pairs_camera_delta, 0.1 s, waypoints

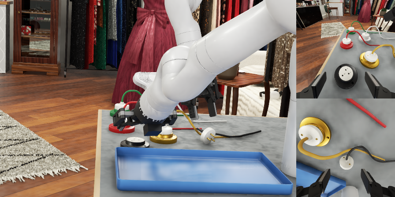R 148 36 1303, 19 98 -6, 72 -10 68, 71. L -22 66 1190, -27 37 89, 96 0 29, 85. Camera 380, 7 -98 -21

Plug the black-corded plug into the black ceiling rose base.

R: position x=+1 y=+42 z=+10 rotation rx=-1.3 ry=+1.1 rz=-0.8 grip=-10 | L: position x=-9 y=+26 z=+29 rotation rx=-0.1 ry=+0.0 rz=+0.0
